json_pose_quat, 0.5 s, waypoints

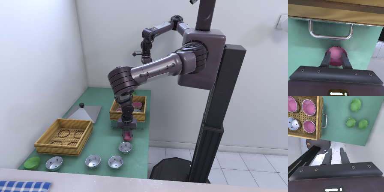R 414 -225 287, 1 0 -100, 50 -87 0, 25. L 378 210 24, 0 0 -100, -97 -26 0, 34. Base. Camera 65 900 715, 26 -84 -47, -95 -32 3
{"right": {"position": [0.414, -0.225, 0.287], "rotation": [0.000, -0.967, -0.257, -0.003], "gripper": 0.025}, "left": {"position": [0.378, 0.210, 0.024], "rotation": [0.000, -0.794, 0.608, 0.003], "gripper": 0.034}, "base": [0.000, 0.000, 0.000]}

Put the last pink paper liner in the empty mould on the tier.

{"left": {"position": [0.379, 0.198, 0.081], "gripper": 0.036}}
